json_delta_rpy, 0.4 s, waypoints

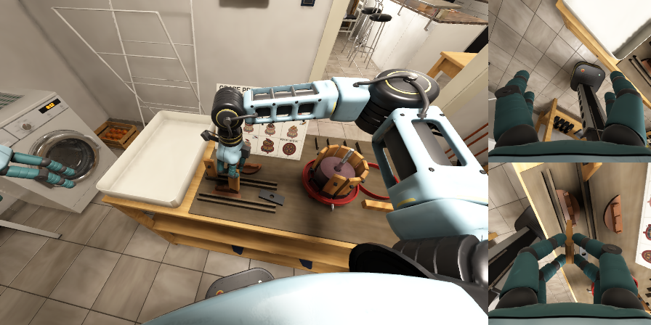R 427 -58 1042, 1 1 -100, 77 -64 0, 6, tips 19 -12 130, 19 11 131, -19 12 131, -19 -11 131. L 401 380 1151, 0 0 -100, 27 -96 0, 112, tips 19 66 131, 19 -66 131, -19 -66 131, -19 66 131. Base. Camera 127 -18 1462, 60 -15 -79, -25 -97 0

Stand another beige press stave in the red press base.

{"right": {"position": {"x": -36.1, "y": -166.5, "z": 35.3}, "rotation": {"roll": -0.3, "pitch": 0.6, "yaw": -22.7}, "grip": 0.00, "thumb": {"thumb_x": 0.0, "thumb_y": 11.0, "thumb_z": -4.8}, "index": {"index_x": 0.0, "index_y": -18.4, "index_z": -9.0}, "middle": {"middle_x": 0.0, "middle_y": -17.5, "middle_z": -8.7}, "ring": {"ring_x": 0.0, "ring_y": 18.8, "ring_z": -9.3}}, "left": {"position": {"x": -0.1, "y": 0.5, "z": -0.1}, "rotation": {"roll": 0.1, "pitch": 0.0, "yaw": 0.0}}, "base": {"forward": 0.1, "left": 0.1, "turn_left": 0.0}}
